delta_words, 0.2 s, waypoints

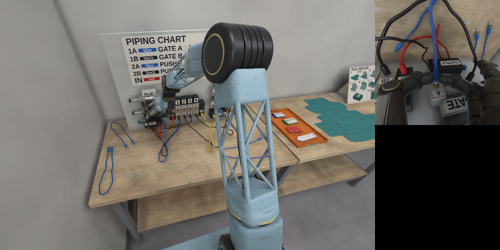R -167 594 794, -32 90 28, -93 -24 -29, 5, tips 0 -18 160, 30 95 176, 0 11 160, -30 94 177. Base. Head -16 40. Camera 750, 0 64 77, 100 0 0

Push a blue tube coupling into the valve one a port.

R left 1 down 1 tipaway 0 close 5t500520486i500499500m500474481r500500500 B500500500
